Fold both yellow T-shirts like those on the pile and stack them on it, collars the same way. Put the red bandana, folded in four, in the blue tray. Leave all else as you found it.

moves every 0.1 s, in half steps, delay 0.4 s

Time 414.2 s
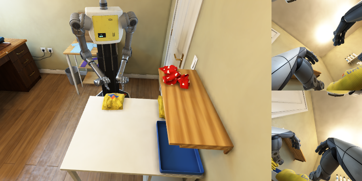C541 R448713512560508421505400494069t512508634i525594635m506593635r488594631e376685608 L480713511502509400500600509069t512492634i525406635m506406636r489406632e485686633

R495534486 L495534486e512506458
R497526488 L497526488e516506465
R498518490 L498518490e515504473
R498510494 L500510496
L500504500
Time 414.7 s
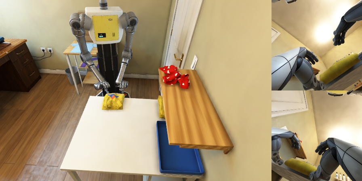C541 R447725510560508421505400493069t512508634i525594635m506593635r488594631e378687599 L479725509502508400500600508069t512492634i525406635m506406636r489406632e486688622

hold
hold
R502498496 L498498496
R504498490 L499498488
R505498482 L501498480
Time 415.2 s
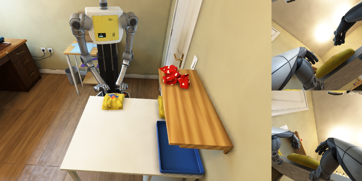C541 R446730507560509421505400493069t512508634i525594635m506593635r488594631e380688594 L478729506502509400500600509069t512492634i525406635m506406636r489406632e489689616

R505498476 L501498476
R507498474 L499498474e509502474
R509498474 L499498472e517502473
R509496472 L501498472e513502475
R507498476 L501498474
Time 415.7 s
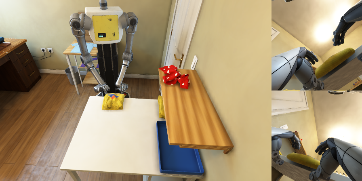C541 R447729505560509421505400493069t512508634i525594635m506593635r488594631e380688592 L478729504502509400500600509069t512492634i525406635m506406636r489406632e488689614

R505498480 L499496480
R503498486 L499496486
R500498492
hold
R500498502
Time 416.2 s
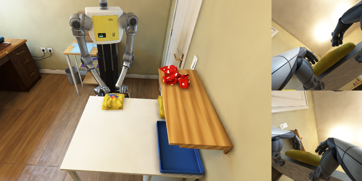C541 R449729498560509421505400493069t512508634i525594635m506593635r488594631e382689586 L479729496502509400500600509069t512492634i525406635m506406636r489406632e491689607

hold
hold
hold
hold
hold
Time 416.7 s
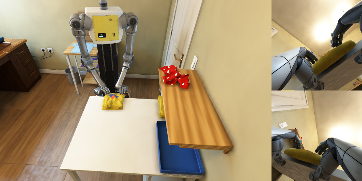C541 R449729496560509421505400493069t512508634i525594635m506593635r488594631e383689585 L478729494502509400500600509069t512492634i525406635m506406636r489406632e490689605

R500496500t501504500i500497500m500497500r500496500 L500498500t501497500i500503500m500504500r500503500
R500494500t501505500i500495500m500495500r500495500 L500496500498500502500t501495500i500505500m500505500r500505500
R500492500498500500500t501505500m500495500r500495500 L500494500i500505500m500505500
Rt501504500i500495500m500495500r500495500 L500494502500500500500t501496500i500505500m500505500r500505500
R500494502t501504500i500495500m500495500r500495500 L500494502t501496500i500505500m500505500r500505500
R498494502t501504500i500495500m500495500r500495500 L500494502i500505500m500505500r500505500
R498494502t501504500i500495500m500495500r500495500 L500492502t501496500i500505500m500506500r500505500
R500494502t501504500i500495500m500495500r500495500 Lt501496500i500505500m500506500r500505500
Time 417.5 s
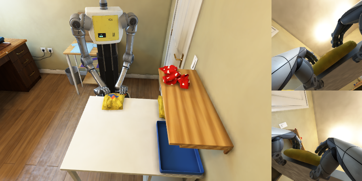C541 R449728496560509421505400493061t512513634i525589635m506589635r489590631e383689585 L478729494502508400499600508061t512488634i525411635m506411636r489410632e490689605

R500494502t501504500i500495500m500495500r500495500 L500494500t501496500i500505500m500506500r500505500
R500494502t501504500i500495500m500495500r500495500 L500494500t501496500i500505500m500506500r500506500
Rt501504500i500495500m500495500r500495500 L500494502t501496500i500505500m500506500r500506500
R500494502t501504500i500495500m500495500r500495500 L500494502t501496500i500505500m500506500r500506500
R500494500t501504500i500495500m500495500r500495500 L500492502t501496500i500505500m500506500r500506500
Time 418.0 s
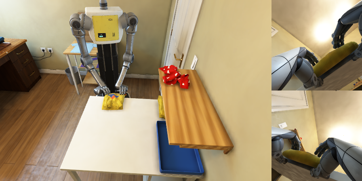C541 R449727496560508421505400494046t513519634i525581635m506581635r489581631e382689586 L478727494502509400500600509046t513481634i525419635m506420636r489418632e491689607

R500494500t501504500i500495500m500495500r500495500 Lt501496500i500505500m500506500r500506500
R500492502t501504500i500495500m500495500r500495500 L500494502t501495500i500505500m500506500r500506500
Rt501504500i500495500m500495500r500495500 L500494502t501495500i500505500m500506500r500506500
R500494502t501504500i500495500m500495500r500495500 L500494502t501495500i500505500m500506499r500506500
R500494500t501504500i500494500m500495500r500495500 L500494502t501495500i500505500m500506499r500506500
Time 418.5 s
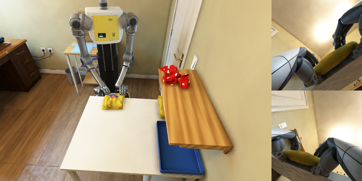C541 R449726496560508421505400493032t514525634i525573636m506573635r489573631e382689587 L478726494502508400500600508031t514476634i525427635m506430636r489428632e491689608

R500494500t501504500i500494500m500495500r500495500 L500494502t501495500i500506500m500506500r500506500
R500494502t501504500i500494500m500495500r500495500 L500494502t501495500i500506500m500505500r500506500
R500494502t501504500i500494500m500495500r500495500 L500494502t501495500i500506500m500505500r500506500
R500494502t501504501i500494500m500495500r500495500 L500494500t501495500i500506500m500506499r500506499
R498494502t501505500i500493499m500494499r500495500 L500494500t501494500i500506500m500506500r500506499
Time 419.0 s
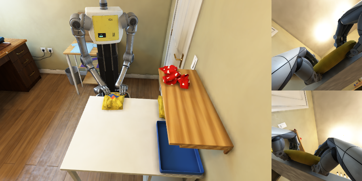C541 R449725496560508421505400494018t515531634i525565636m506565635r489565631e381689588 L478725494502509400500600509016t515469634i525435636m506439635r489437632e491689609

R498494502t501506500i500493499m500494500r500495500 L500494502t501493500i500507499m500506499r500505500
R500496502t501508499i500493498m500494499r500495500 L500496502t501496499m500503498
Rt501503499m500494499r500494500 Lt502480494i497512496m499508496
Rt502513496i498492497m500495497 Lt504465486i494519492m499512494
Rt503529490i495485494m500492495 Lt506455478i493525488m499516492
